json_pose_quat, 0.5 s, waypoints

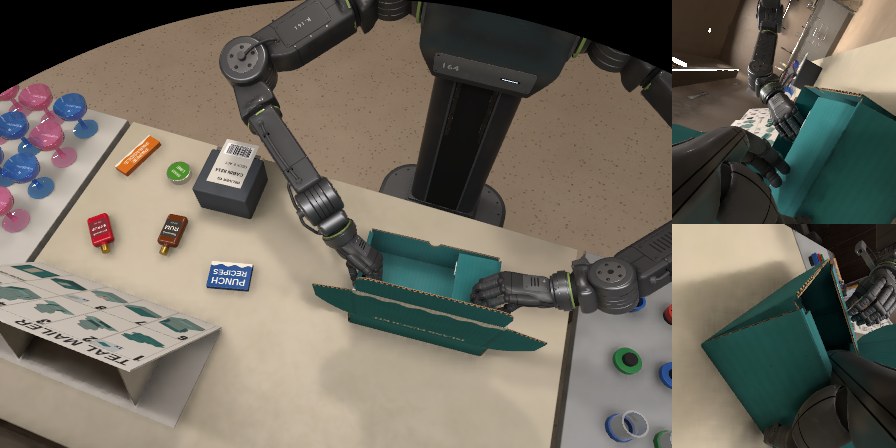R 533 -103 19, 42 4 -91, -5 100 2, 4, tips 12 28 104, 18 44 106, 3 45 104, -11 46 102, -23 46 91. L 522 129 83, 34 -38 -86, 6 92 -39, 39, tips 13 -15 105, 17 -69 105, 3 -64 105, -11 -61 102, -23 -62 92. Base. Camera 903 -6 942, -45 -18 -87, -34 94 -2
{"right": {"position": [0.533, -0.103, 0.019], "rotation": [0.215, -0.024, 0.976, 0.017], "gripper": 0.004, "thumb": [0.012, 0.028, 0.104], "index": [0.018, 0.044, 0.106], "middle": [0.003, 0.045, 0.104], "ring": [-0.011, 0.046, 0.102], "little": [-0.023, 0.046, 0.091]}, "left": {"position": [0.522, 0.129, 0.083], "rotation": [0.178, -0.005, 0.964, -0.199], "gripper": 0.039, "thumb": [0.013, -0.015, 0.105], "index": [0.017, -0.069, 0.105], "middle": [0.003, -0.064, 0.105], "ring": [-0.011, -0.061, 0.102], "little": [-0.023, -0.062, 0.092]}, "base": [0.000, 0.000, 0.000]}

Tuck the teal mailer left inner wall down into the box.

{"right": {"position": [0.534, -0.104, 0.016], "rotation": [0.216, -0.023, 0.976, 0.021], "gripper": 0.000, "thumb": [0.018, 0.059, 0.089], "index": [0.016, 0.027, 0.098], "middle": [0.004, 0.042, 0.102], "ring": [-0.010, 0.043, 0.101], "little": [-0.022, 0.044, 0.091]}, "left": {"position": [0.521, 0.128, 0.074], "rotation": [0.174, -0.016, 0.973, -0.150], "gripper": 0.043, "thumb": [0.013, -0.011, 0.105], "index": [0.017, -0.067, 0.105], "middle": [0.003, -0.068, 0.105], "ring": [-0.011, -0.068, 0.102], "little": [-0.023, -0.069, 0.092]}}
